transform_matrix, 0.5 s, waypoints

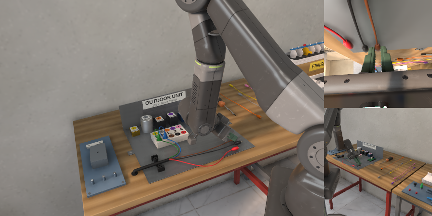R 316 -270 804, -46 -55 -70, 76 -65 1, 11. Base. Camera 168 496 1333, 43 -78 -46, -89 -44 -10
matrix: 0.455 0.763 -0.460 0.316 0.528 -0.647 -0.551 -0.270 -0.718 0.008 -0.696 0.804; gripper: 0.011
base: 0.000 0.000 0.000

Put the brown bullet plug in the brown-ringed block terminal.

matrix: 0.468 0.745 -0.475 0.324 0.551 -0.666 -0.502 -0.269 -0.691 -0.026 -0.723 0.818; gripper: 0.000
